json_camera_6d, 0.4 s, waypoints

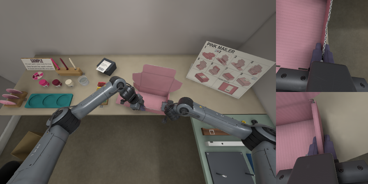R 211 88 769, 13 -11 99, 97 20 -10, 14. L 36 116 738, 48 54 70, -23 84 -49, 7. Base. Head 0 62. Camera 753, 0 -47 -88
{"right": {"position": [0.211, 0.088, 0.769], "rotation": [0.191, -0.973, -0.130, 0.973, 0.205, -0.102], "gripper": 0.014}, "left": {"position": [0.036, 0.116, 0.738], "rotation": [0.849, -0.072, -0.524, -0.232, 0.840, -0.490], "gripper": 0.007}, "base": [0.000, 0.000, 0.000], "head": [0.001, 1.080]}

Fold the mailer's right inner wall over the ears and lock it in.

{"right": {"position": [0.214, 0.096, 0.781], "rotation": [0.192, -0.973, -0.126, 0.972, 0.206, -0.108], "gripper": 0.012}, "left": {"position": [0.036, 0.116, 0.737], "rotation": [0.850, -0.072, -0.521, -0.233, 0.837, -0.495], "gripper": 0.000}, "base": [0.000, 0.000, 0.000], "head": [0.000, 1.080]}
